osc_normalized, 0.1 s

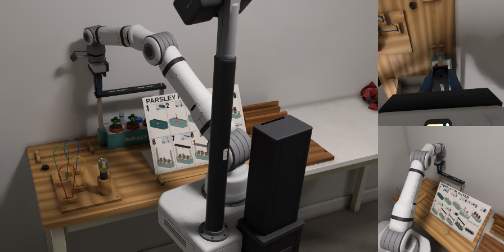R 734 148 256, 1 0 -100, 98 -17 1, 35. Base. Camera -875 784 984, 74 -50 -46, -55 -84 3

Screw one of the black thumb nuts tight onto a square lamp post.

[-0.003, 0.000, 0.000, 0.001, 0.002, 0.328, 0.36, 0.000, 0.000, 0.000]
